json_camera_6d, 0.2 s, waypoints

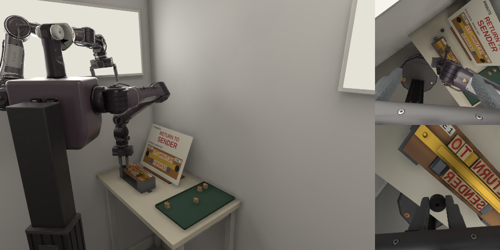R -374 240 1418, 1 96 28, 100 0 -3, 24. L -456 -250 1347, 11 91 39, 99 -12 0, 110. Base. Camera 738, -1 -96 -28
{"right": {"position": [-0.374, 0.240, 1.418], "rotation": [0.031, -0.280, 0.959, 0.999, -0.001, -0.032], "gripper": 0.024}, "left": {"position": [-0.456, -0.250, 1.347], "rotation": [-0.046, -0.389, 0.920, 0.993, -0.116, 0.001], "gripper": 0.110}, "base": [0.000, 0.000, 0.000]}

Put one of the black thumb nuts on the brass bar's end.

{"right": {"position": [-0.347, 0.244, 1.407], "rotation": [-0.313, -0.254, 0.915, 0.950, -0.095, 0.298], "gripper": 0.017}, "left": {"position": [-0.456, -0.250, 1.348], "rotation": [-0.046, -0.389, 0.920, 0.993, -0.115, 0.001], "gripper": 0.110}, "base": [0.000, 0.000, 0.000]}
